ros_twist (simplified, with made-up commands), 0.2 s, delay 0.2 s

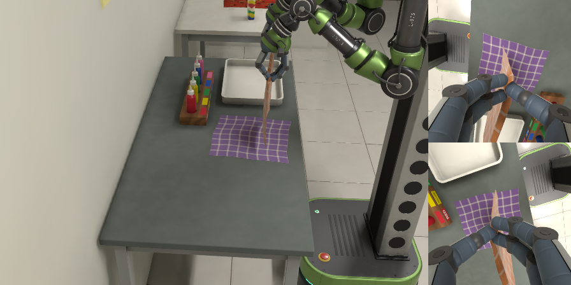R 389 -90 301, 0 0 -100, -97 23 0, 0, tips 0 -13 142, 12 -1 141, -12 -4 144. L 411 134 301, 0 0 -100, 100 5 0, 0, tips 0 16 143, 12 1 142, -12 3 144. Base. Camera 514 1542 1022, 5 -82 -57, -100 -6 0

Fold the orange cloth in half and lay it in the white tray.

right_twist: {linear: {x: 0.000, y: -0.003, z: 0.000}, angular: {x: 0.00, y: 0.00, z: 0.00}}
right_gripper: {position: 0.000}
right_thumb: {thumb_x: 0.000, thumb_y: 0.000, thumb_z: 0.000}
right_index: {index_x: 0.000, index_y: 0.000, index_z: 0.000}
right_middle: {middle_x: 0.000, middle_y: 0.000, middle_z: 0.000}
left_twist: {linear: {x: 0.000, y: -0.003, z: 0.000}, angular: {x: 0.00, y: 0.00, z: 0.00}}
left_gripper: {position: 0.000}
left_thumb: {thumb_x: 0.000, thumb_y: 0.000, thumb_z: 0.000}
left_index: {index_x: 0.000, index_y: 0.000, index_z: 0.000}
left_middle: {middle_x: 0.000, middle_y: 0.000, middle_z: 0.000}
cmd_vel: {linear: {x: -0.008, y: -0.294}, angular: {z: -0.10}}
